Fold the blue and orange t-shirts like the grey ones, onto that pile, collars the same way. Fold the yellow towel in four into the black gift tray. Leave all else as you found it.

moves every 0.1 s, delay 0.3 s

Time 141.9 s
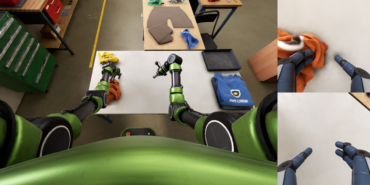C566 R542696381491592539576480562060t500461645i512538646m488538646e556647284 L444728385486598486565520574056t500537645i512464646m488464646e443637300 E499566

Lm500500501
Lt500495500i500506500m500505501
L500501498i500505500
L500501498t500495500i500505500m500505500
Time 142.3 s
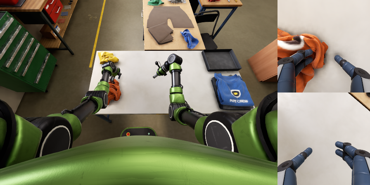C566 R542696381492592539576480562060t500461645i512538646m488538646e556647284 L444728385486598486565520574056t500537645i512464646m488464646e443637299 E499566

Lt500495500i500505500m500505500
Lt500495500i500505500m500505500
Lt500495500i500505500m500505500
Lt500495500i500505500m500505500
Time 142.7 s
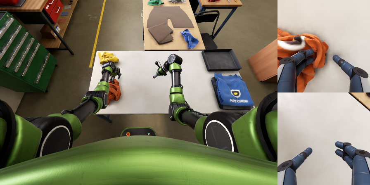C566 R542696381492592539576480562060t500461645i512538646m488538646e556647284 L444728385486598486565520574048t500532645i512467646m488467647e443637299 E499566

Lt500496500i500505500m500505500
Lt500496500i500505500m500505500
Lt500496500i500505500m500505500
Lt500496500i500505500m500505500
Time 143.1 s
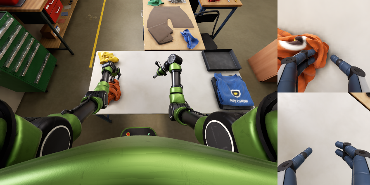C566 R542696381492592539576480562060t500461645i512538646m488538646e556647284 L444728385486598486565520574038t500526645i512471647m488471647e443637299 E499566

Lt500496500i500505500m500505500
Lt500496500i500505500m500505500
Lt500496500i500506500m500505500
Lt500496500m500506500
Lt500495500i500506499
Lt500495500i500507499m500506499
Lt500495500m500506500
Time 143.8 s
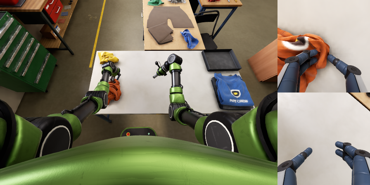C566 R542696381492592539576480562060t500461645i512538646m488538646e556647284 L444728385486598486565520574024t500518645i512476647m488477647e443637299 E499566

Lt500495500
Lt500495500i500506500m500505500
Lt500494500m500506500
Lt500494499i500503499m500506499
